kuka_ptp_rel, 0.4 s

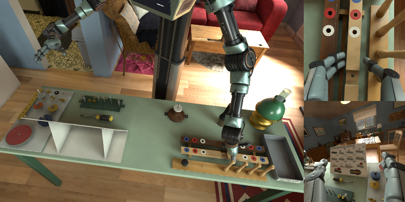R joints -4 41 63 139 -71 -13, 488 -375 318, 60 79 -7, 78 -61 -17, 126, tips 0 -75 146, 12 74 147, -12 74 147. L joints -14 39 53 26 -54 -159, 177 646 36, -21 31 -93, 83 55 0, 42, tips 0 29 145, 12 -30 146, -12 -29 147. Torso joints 931. Base. Camera 766 531 916, -52 -38 -76, -64 77 5

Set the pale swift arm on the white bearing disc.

L: PTP_REL {A1 0.96, A2 -0.50, A3 -1.62, A4 -0.39, A5 0.71, A6 -0.64}
L: GRIP(41.7)
L: SET_thumb({thumb_x 0.0, thumb_y -2.1, thumb_z 0.2})
L: SET_index({index_x 0.0, index_y 1.4, index_z 0.0})
L: SET_middle({middle_x 0.0, middle_y 1.1, middle_z -0.1})
